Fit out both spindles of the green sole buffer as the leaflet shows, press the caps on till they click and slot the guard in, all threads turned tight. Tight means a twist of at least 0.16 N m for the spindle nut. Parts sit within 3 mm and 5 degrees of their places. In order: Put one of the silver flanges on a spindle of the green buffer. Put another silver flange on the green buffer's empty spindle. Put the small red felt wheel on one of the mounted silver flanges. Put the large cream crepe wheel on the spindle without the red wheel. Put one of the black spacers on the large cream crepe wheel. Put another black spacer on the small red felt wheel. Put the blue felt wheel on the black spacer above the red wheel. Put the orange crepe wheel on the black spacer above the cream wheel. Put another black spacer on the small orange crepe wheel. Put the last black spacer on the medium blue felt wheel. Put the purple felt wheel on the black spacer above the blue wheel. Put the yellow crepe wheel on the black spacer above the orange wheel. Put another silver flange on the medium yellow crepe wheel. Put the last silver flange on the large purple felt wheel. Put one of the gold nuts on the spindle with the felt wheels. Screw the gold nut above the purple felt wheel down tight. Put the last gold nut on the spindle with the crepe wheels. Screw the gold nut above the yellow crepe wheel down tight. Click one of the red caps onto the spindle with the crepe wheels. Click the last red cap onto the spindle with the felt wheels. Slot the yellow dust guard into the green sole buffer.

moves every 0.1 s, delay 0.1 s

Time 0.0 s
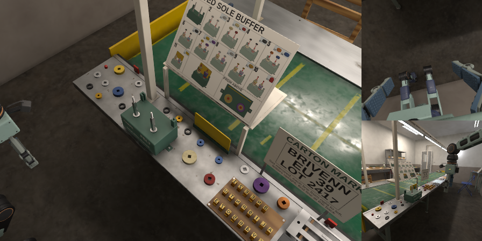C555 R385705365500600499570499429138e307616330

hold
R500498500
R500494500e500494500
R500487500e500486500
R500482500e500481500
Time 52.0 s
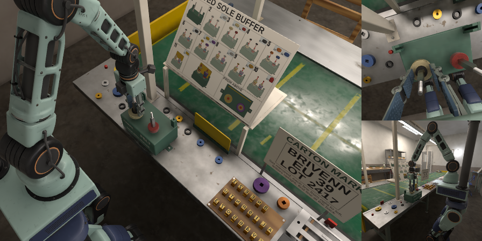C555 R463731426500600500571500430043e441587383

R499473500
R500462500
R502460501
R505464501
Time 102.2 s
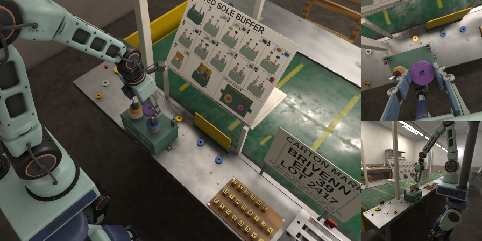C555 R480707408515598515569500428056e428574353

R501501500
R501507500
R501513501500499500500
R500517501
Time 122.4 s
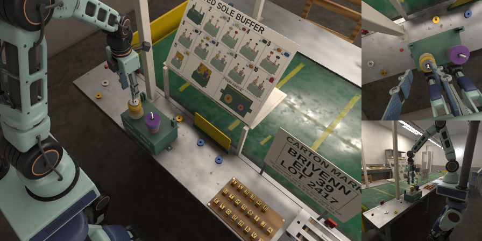C555 R458708434501600500567500426050e435580371

R470509540
R470518540
R471524539500501501500
R473528538
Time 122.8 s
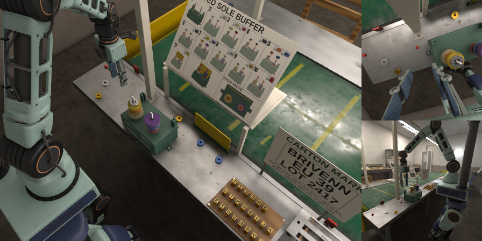C555 R445715451500600499567499425050e435587386

R474530536
R474531535
R475532535
R476533535502501500500
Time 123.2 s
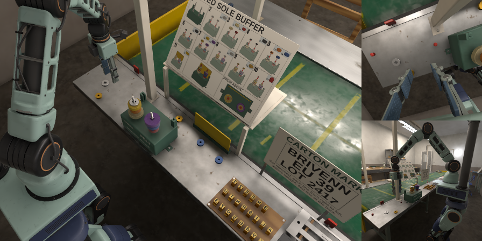C555 R433728466500600499566499425050e432599403

R476535534
R478535532
R479537530501501500500
R483537525
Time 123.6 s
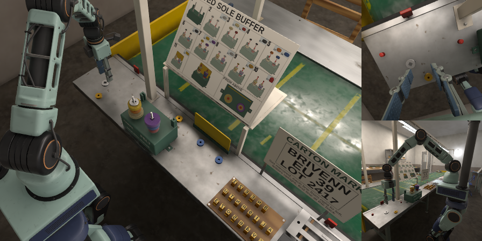C555 R423744481500600499565499424050e427614417

R489534517
R494528510
R498521504
R501513501
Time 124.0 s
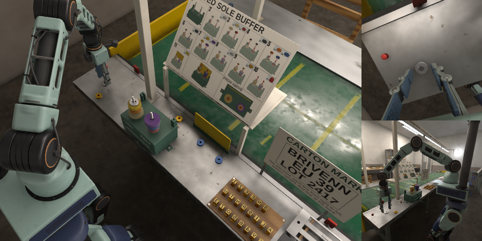C555 R419757486500600499565500424050e425625423

R501506500
hold
hold
hold
R501502500
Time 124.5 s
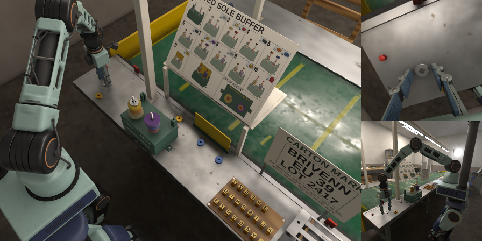C555 R420758486500600500565500424050e425626424

R501505500
R500505500
R500503500
hold
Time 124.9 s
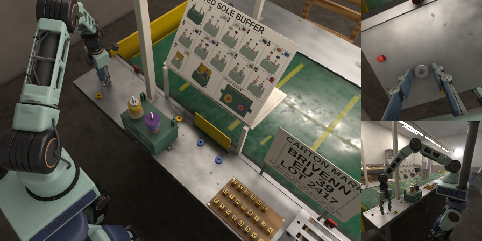C555 R420760486500600500565500424050e425627424

R500500500500500500474
hold
hold
hold
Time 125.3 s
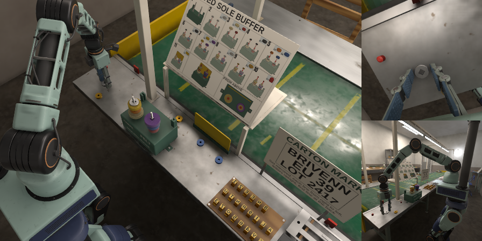C555 R420760486500600500565500424035e425627424

hold
hold
R500499500
R500491499
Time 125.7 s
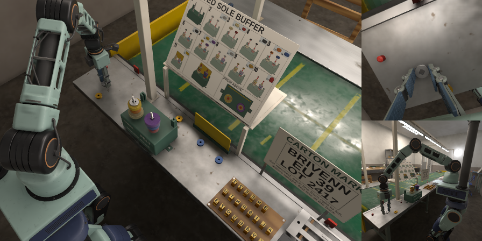C555 R420760486500600500565500424035e425627424

R502481498500498500500
R508472490500495500500
R516465482500492500500
R521464475499491500500
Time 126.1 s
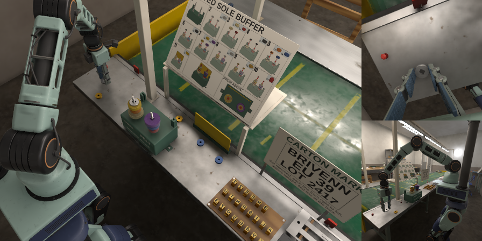C555 R422751483500600501569501427035e427617418

R524466471499490500500
R526469469499490500500e521469471
R527469468499490500500
R527470468499490500500
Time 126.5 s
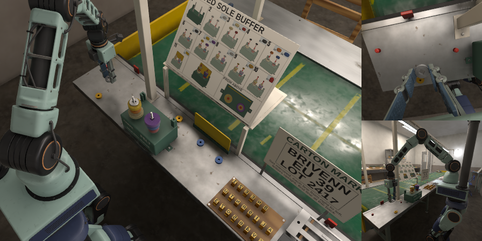C555 R433736470500600501579501438035e435602405

R528471467499489500500
R527472467499489500500
R528472467499490500500
R527473467499490500500
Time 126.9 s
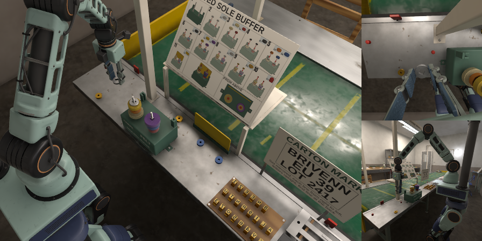C555 R445723456500600501588500452035e441591390

R528474467499490500500
R529475466499490500500
R529476465499490500500
R529481463499490500500
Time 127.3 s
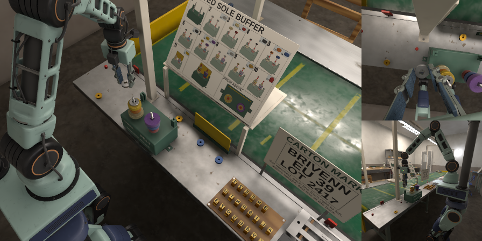C555 R457712441500600501594500466035e442583374

R530485461499489500500
R529492460499490500500
R529497459499490500500
R528501461499490500500
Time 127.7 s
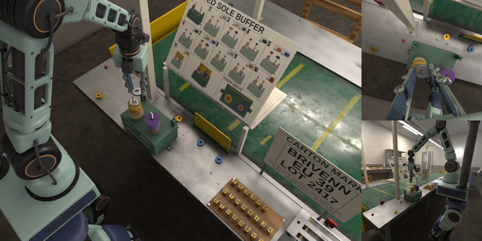C555 R470706424500600501598500481035e441579363

R526502465500491499500
R519503473500494499500
R512502482
R506501492499499500500
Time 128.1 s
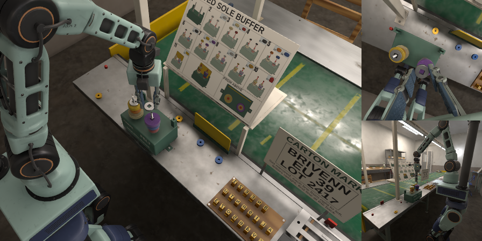C555 R480707410500600501600500492035e441578358

R502500498
hold
hold
R499506500
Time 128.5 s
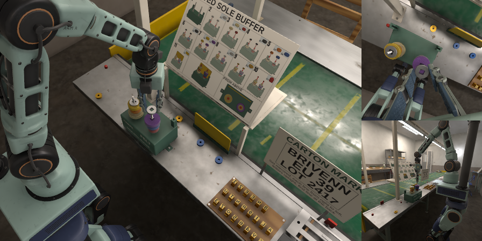C555 R481707409500600500600500493035e441578358

R498513500
R499517500
R500517500
R500517500
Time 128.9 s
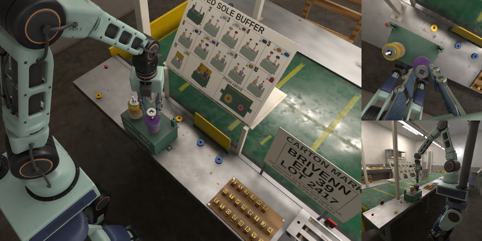C555 R481713409500600500600500493035e445580360

R500516500
R500512500500500499500
R500508499
R500503500
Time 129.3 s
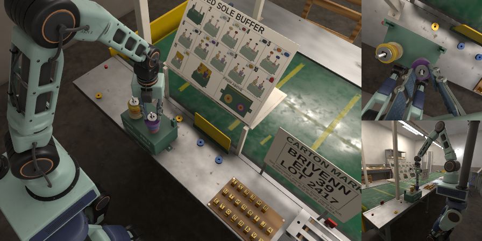C555 R480719409500600500600500493035e448581363

hold
hold
R500501499500500500514
hold
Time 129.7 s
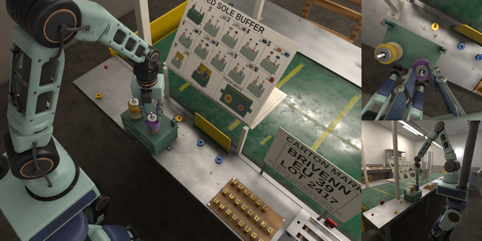C555 R480719409500600500600500493036e448581363

hold
hold
hold
hold
R500495500
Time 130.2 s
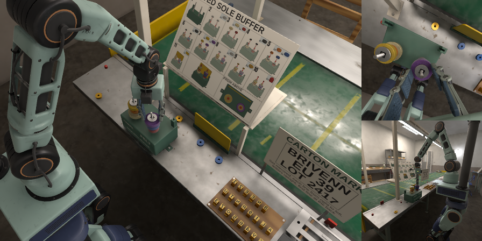C555 R480720409500600500600500493049e448581363

R500486501
R502480503500502500500
R506478507501504500500
R513484515501508500494
